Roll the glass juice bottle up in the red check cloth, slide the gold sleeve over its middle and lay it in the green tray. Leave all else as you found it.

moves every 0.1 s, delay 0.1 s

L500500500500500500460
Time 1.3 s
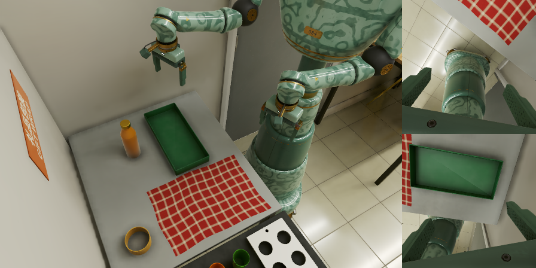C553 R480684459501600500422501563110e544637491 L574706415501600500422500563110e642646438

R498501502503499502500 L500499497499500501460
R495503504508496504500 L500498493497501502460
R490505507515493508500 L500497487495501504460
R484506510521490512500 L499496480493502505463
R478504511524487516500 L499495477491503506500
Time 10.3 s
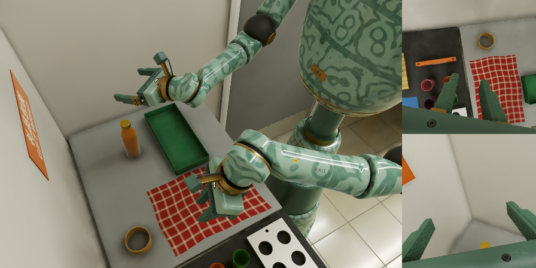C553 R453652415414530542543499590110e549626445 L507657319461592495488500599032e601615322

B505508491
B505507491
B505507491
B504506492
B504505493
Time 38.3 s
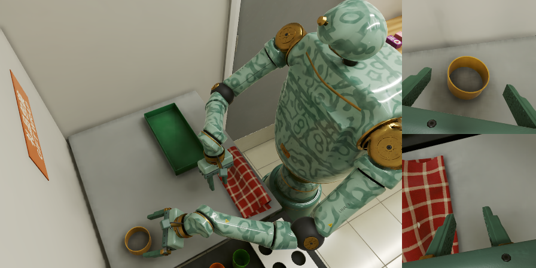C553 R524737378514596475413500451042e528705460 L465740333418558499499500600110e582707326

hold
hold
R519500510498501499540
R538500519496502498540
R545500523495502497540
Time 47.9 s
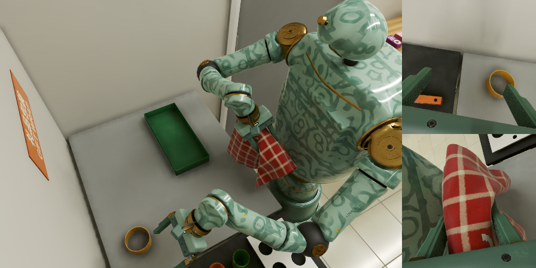C553 R563700396553583482419543459059e515685468 L482713313436571471460500591110e583704321

hold
hold
hold
hold
hold
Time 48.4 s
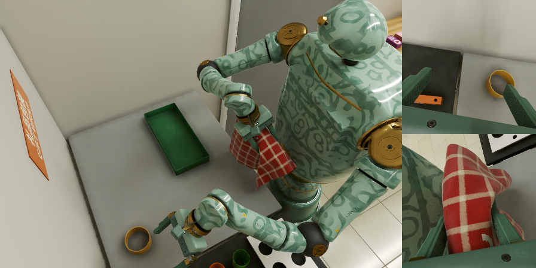C553 R563700396553583482419543459059e515685468 L482713313436571471460500591110e583704321

hold
hold
hold
hold
R500500501504498503500
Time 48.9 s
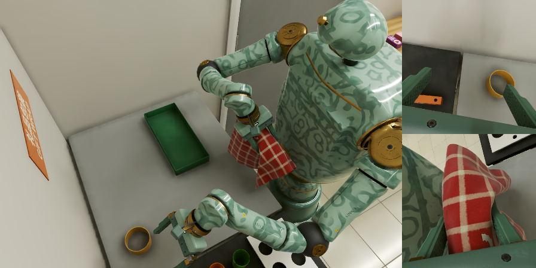C553 R563700396553583482419543459059e515685468 L482713313436571471460500591110e583704321

R499501502508496507500e494484484
R498501502510495508500
R498501502510495508500
R498500502510494507500
R499500502509495507500
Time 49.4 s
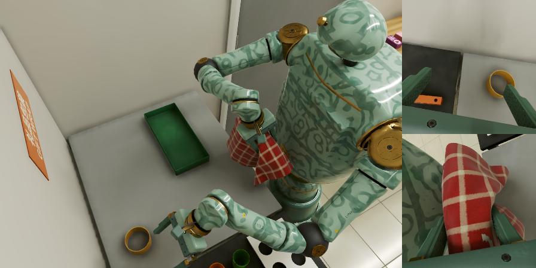C553 R562701397543590500418539459059e512677461 L482713313436571471460500591110e582704321

R499499501506497505500
hold
R500498501
hold
hold
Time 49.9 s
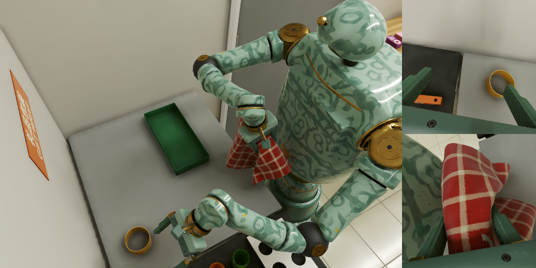C553 R561702397538592508417537458059e511670456 L482713313436571471460500591110e582704321

hold
hold
hold
hold
hold
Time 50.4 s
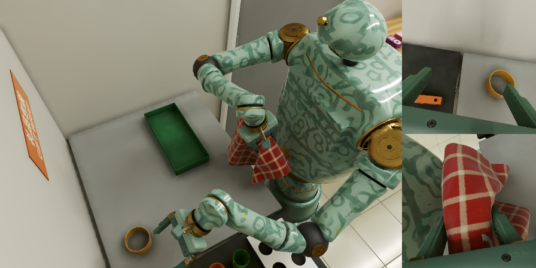C553 R561702397538592508417537458059e511671456 L482713313436571471460500591110e582704321

hold
hold
hold
hold
hold
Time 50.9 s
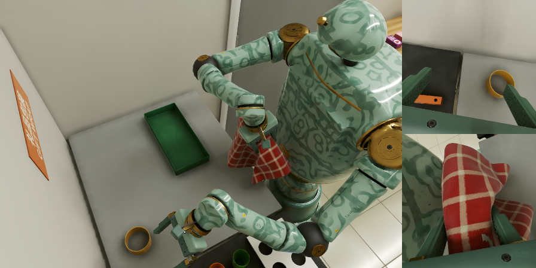C553 R561702397538592508417537458059e511671456 L482713313436571471460500591110e582704321

hold
hold
hold
hold
hold
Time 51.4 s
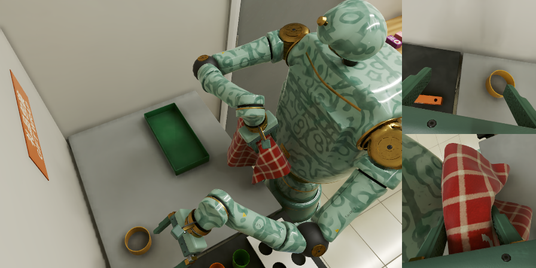C553 R561702397538592508417537458059e511671456 L482713313436571471460500591110e582704321

hold
hold
hold
hold
hold
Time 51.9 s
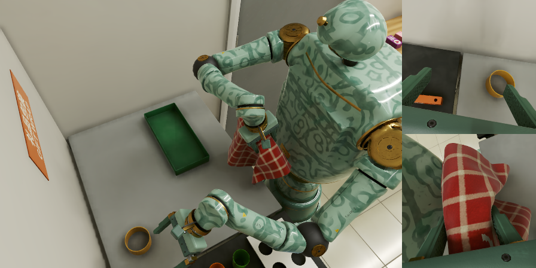C553 R561702397538592508417537458059e511671456 L482713313436571471460500591110e582704321

hold
hold
hold
hold
hold
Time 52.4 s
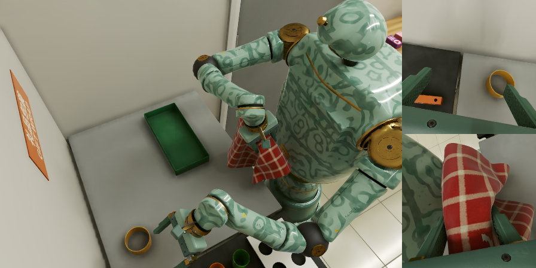C553 R561702397538592508417537458059e511671456 L482713313436571471460500591110e582704321

hold
hold
hold
hold
hold
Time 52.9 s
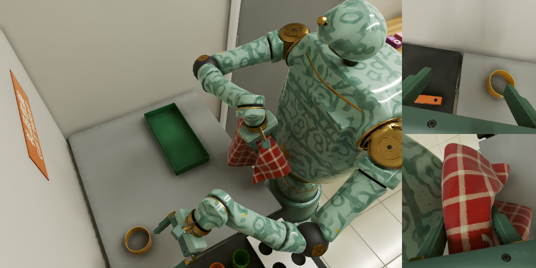C553 R561702397538592508417537458059e511671456 L482713313436571471460500591110e582704321

hold
hold
hold
hold
hold
hold
